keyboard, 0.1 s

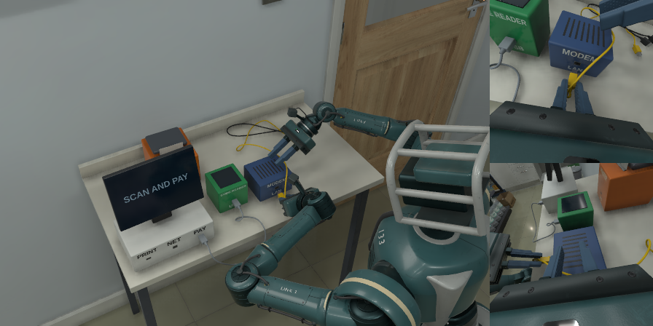R 77 1068 1165, -73 54 -42, -50 0 86, 30. L 106 1139 1055, -40 61 68, 86 0 50, 15. Base. Camera 1182, -1 68 73, 100 2 0

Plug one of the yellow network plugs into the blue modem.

L> r2 w1 i1 j1 x15
